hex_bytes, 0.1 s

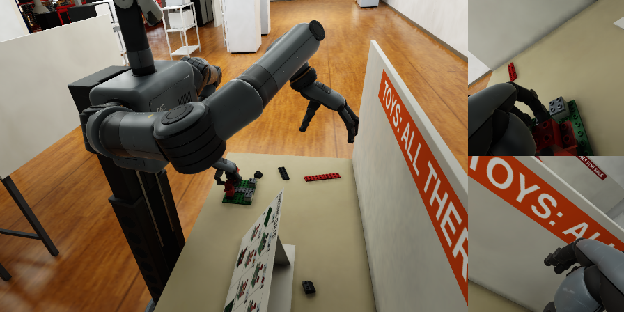R 204 368 652, 0 100 0, 93 0 -37, 96, tips 17 -13 122, 29 106 123, 6 107 125, -18 107 121. L -91 772 960, 1 100 -2, -100 1 -1, 14, tips 16 -25 107, 26 -67 109, 6 -45 63, -14 -43 56. Base. Camera 1606, -5 55 84, 100 9 0

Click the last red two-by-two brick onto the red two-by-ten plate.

8008008008008008000008008008008008008008008008008008008008017FF7EF800800800DD77F38408108007B580F800800800800800800800800800
